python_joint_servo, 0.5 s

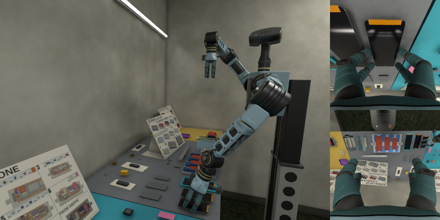R joints 139 10 -95 83 138 -99 -15, 347 29 573, 0 0 -100, 0 100 0, 112, tips 19 -66 131, 19 66 131, -19 66 131, -19 -66 131. L joints 61 83 -116 96 50 -18 -45, 366 469 22, 36 0 -93, 0 100 0, 56, tips 18 36 131, 19 -36 131, -19 -32 131, -19 32 131. Torso joints 831. Base. Camera 264 1170 521, 30 -94 -15, -95 -31 2
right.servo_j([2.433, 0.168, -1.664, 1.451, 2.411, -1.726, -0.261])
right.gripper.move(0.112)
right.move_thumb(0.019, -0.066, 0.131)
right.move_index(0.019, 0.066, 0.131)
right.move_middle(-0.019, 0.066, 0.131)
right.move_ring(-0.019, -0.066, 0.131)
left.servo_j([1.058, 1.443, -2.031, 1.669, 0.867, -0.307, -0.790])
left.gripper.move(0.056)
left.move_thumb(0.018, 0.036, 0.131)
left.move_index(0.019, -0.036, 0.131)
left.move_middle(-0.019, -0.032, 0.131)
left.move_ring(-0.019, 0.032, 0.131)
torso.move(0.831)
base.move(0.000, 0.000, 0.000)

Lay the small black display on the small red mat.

right.servo_j([2.435, 0.172, -1.663, 1.456, 2.412, -1.726, -0.258])
left.servo_j([1.110, 1.532, -2.009, 1.765, 0.947, -0.372, -0.900])
left.gripper.move(0.038)
left.move_thumb(0.018, 0.032, 0.131)
left.move_index(0.019, -0.031, 0.131)
left.move_middle(-0.019, -0.028, 0.131)
left.move_ring(-0.019, 0.028, 0.131)
